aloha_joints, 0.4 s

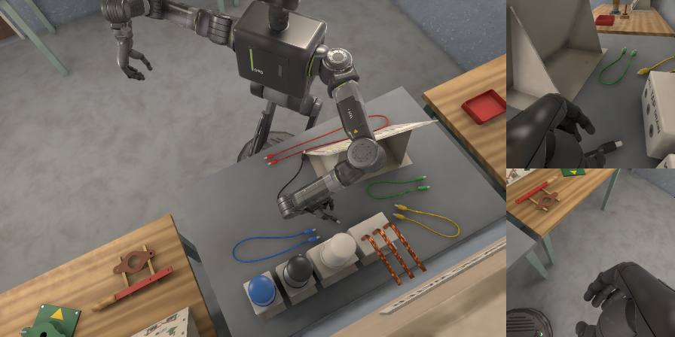R joints 129 98 -92 118 102 -104 57, 277 -410 1202, -22 42 -88, 84 -38 -39, 28, tips 15 25 124, 21 69 125, 4 68 125, -12 69 122, -28 71 110. L joints 87 42 -122 84 92 -104 -131, 370 402 902, 5 56 -83, 100 -9 0, 16, tips 15 -25 124, 16 -69 126, 6 -44 74, -10 -40 66, -21 -39 60. Torso joints 370. Base. Camera 777 372 2089, -34 -24 -91, -47 88 -6
[1.514, 0.727, -2.128, 1.469, 1.601, -1.818, -2.278, 0.17, 0.015, -0.025, 0.124, 0.016, -0.069, 0.126, 0.006, -0.044, 0.074, -0.010, -0.040, 0.066, -0.021, -0.039, 0.060, 2.260, 1.704, -1.609, 2.062, 1.781, -1.822, 0.998, 0.29, 0.015, 0.025, 0.124, 0.021, 0.069, 0.125, 0.004, 0.068, 0.125, -0.012, 0.069, 0.122, -0.028, 0.071, 0.110, 0.370, 0.000, 0.000, 0.000]

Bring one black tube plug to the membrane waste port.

[1.431, 0.732, -2.151, 1.409, 1.526, -1.735, -2.335, 0.17, 0.014, -0.025, 0.124, 0.016, -0.069, 0.126, 0.006, -0.044, 0.074, -0.010, -0.040, 0.066, -0.021, -0.039, 0.059, 2.260, 1.704, -1.609, 2.062, 1.781, -1.822, 0.998, 0.29, 0.015, 0.025, 0.124, 0.021, 0.069, 0.125, 0.004, 0.068, 0.125, -0.012, 0.069, 0.122, -0.028, 0.071, 0.110, 0.370, 0.000, 0.000, 0.000]
